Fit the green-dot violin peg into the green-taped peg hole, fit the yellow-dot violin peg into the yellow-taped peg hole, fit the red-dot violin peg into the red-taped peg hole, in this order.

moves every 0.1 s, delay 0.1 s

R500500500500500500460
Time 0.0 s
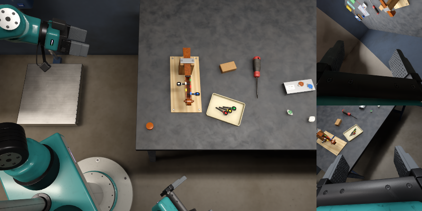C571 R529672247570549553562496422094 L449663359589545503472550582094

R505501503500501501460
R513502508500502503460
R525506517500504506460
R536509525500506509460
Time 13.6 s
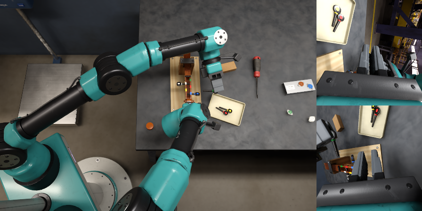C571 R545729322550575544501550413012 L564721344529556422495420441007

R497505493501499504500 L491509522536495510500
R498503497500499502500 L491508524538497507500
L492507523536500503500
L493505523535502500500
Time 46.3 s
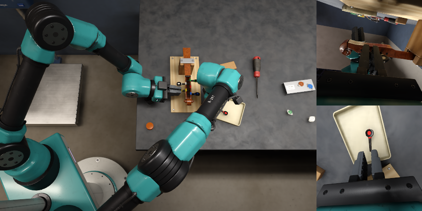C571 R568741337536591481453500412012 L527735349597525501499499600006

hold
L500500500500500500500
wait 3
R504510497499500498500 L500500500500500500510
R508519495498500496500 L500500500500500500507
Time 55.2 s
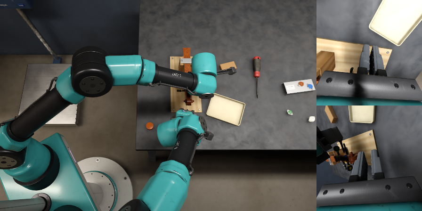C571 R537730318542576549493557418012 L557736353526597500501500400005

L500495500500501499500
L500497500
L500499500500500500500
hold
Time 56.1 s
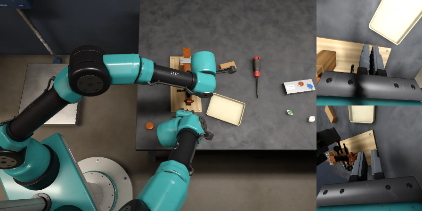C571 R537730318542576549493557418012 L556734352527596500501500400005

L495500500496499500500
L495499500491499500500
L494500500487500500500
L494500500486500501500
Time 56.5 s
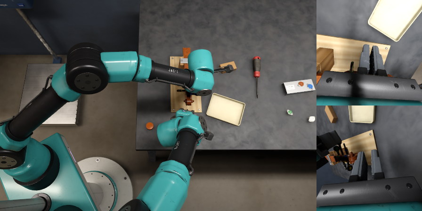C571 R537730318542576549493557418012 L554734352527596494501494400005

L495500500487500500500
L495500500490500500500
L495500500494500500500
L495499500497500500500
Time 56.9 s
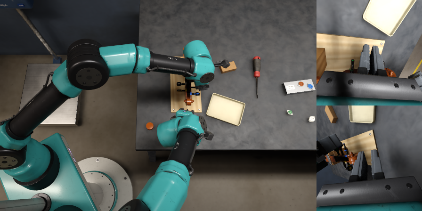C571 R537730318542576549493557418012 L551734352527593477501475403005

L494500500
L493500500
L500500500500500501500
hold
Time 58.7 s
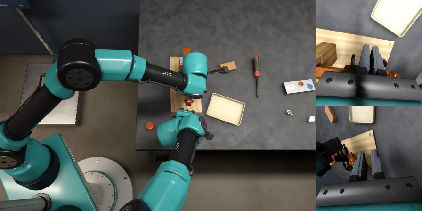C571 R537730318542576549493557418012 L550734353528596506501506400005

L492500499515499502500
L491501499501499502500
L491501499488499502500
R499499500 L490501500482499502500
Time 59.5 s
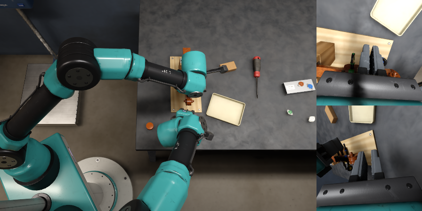C571 R537730318542576549493557418012 L549734352529596496501496400005

L492501499484501502500
L492501500498501502500
L492501500511500503500
L492501500517500503500
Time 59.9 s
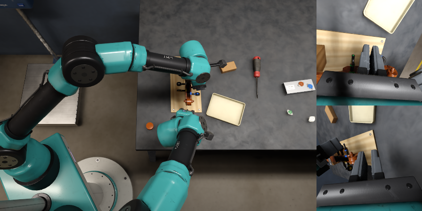C571 R537730318542576549493557418012 L549734352529594480501479402005

L492501500516500503500
L492500499509500502500
L492500499503500502500
hold
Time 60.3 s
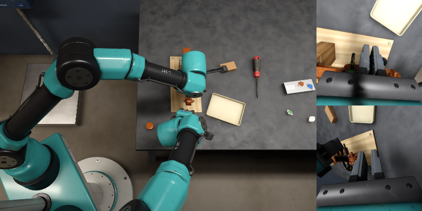C571 R537730318542576549493557418012 L549734352529596500501500400005

hold
L497501499
L502501499
L503501499
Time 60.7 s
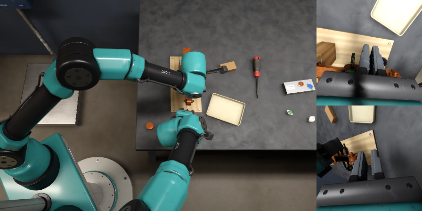C571 R536730318542576549493557418012 L549734352528596501501500400005

hold
R500500500 L502500500
hold
L500500500500500500500
hold
R500500500
L501500499
L501500499500500500510
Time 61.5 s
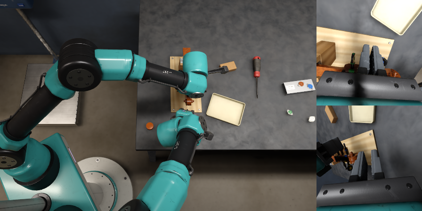C571 R536730318542576549493557418012 L549734352526596500501500400005

L501500499500500500508
hold
hold
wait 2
R500500500500500500540
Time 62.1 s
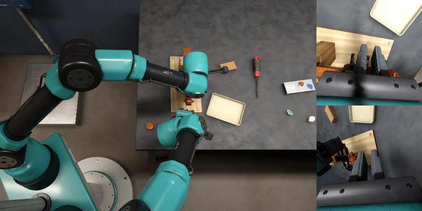C571 R536730318542576549493557418012 L549734352526597500501500400013

R500497497500500500540 L502492500
R499493492500500500540 L504482500
R497488486500500500535 L499469497
R496483481 L489460494500500500540
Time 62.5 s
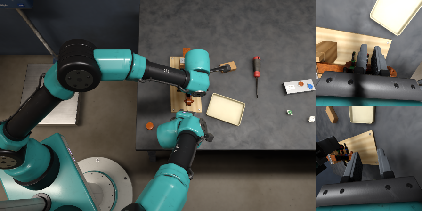C571 R536728316542576549493557418038 L550729352526597500501500400013

R496481479 L477457490500500500540
R495481479 L467460488500500500540
R495485482 L467469488500500500533
R496487484 L469475490
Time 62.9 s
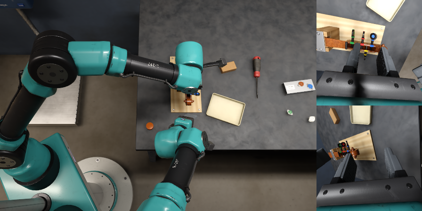C571 R534720307542576549493557418060 L539711348527596501501500400041

R497492489 L478485493
R498494494 L486491495
R499497497 L494496497
L498498499
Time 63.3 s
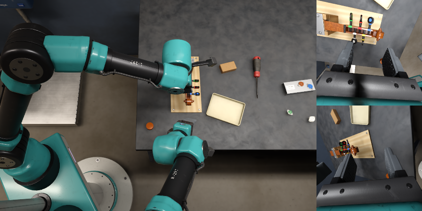C571 R533716303542576549493557418060 L531705345527596501501500400061

hold
hold
hold
hold
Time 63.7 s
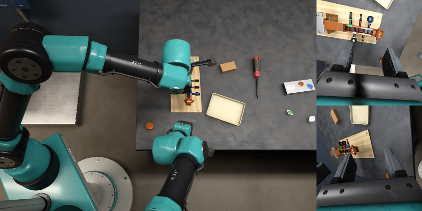C571 R533717302542576549493557418060 L530705344527596500501500400061

hold
hold
hold
hold
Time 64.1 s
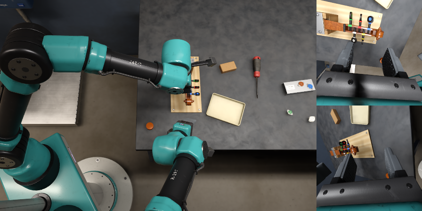C571 R533717302542576549493557418060 L530705344526596500501500400061

done
